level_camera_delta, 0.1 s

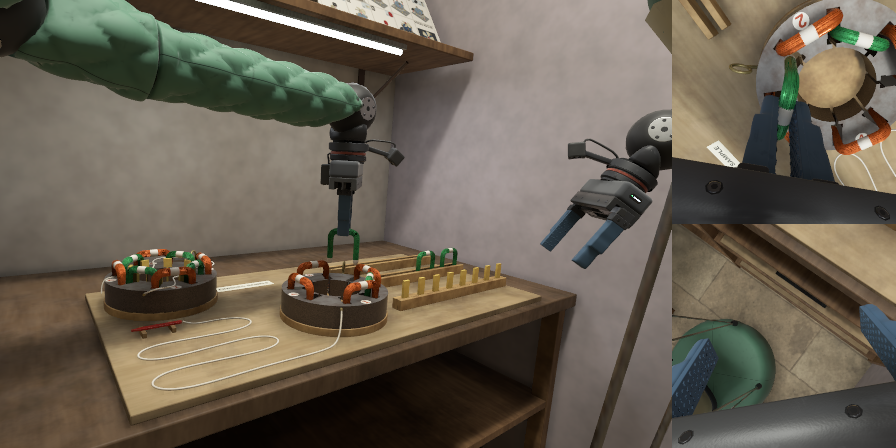R 367 120 635, -54 84 5, 11 0 99, 110. L 21 122 737, 0 100 1, -14 1 -99, 11. Base. Camera 1115, 1 15 99, 100 -6 0

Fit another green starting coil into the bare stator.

R500500501500500500500 L497516498499501501489 B500500500
